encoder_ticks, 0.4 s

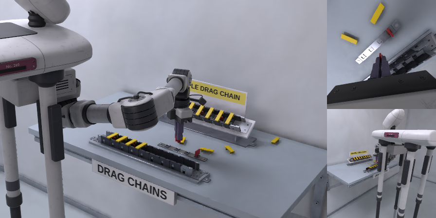R joints 87 105 -84 118 -75 88 50, 620 -181 932, 1 0 -100, -29 -96 0, 4. Torso joints 581. Base. Camera -524 -1319 1674, 63 68 -37, 74 -67 4
3033,3238,1096,3396,1198,3051,2612,4,581,0,0,2048

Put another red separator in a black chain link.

3119,3287,1114,3517,1242,3004,3089,0,582,0,0,2048
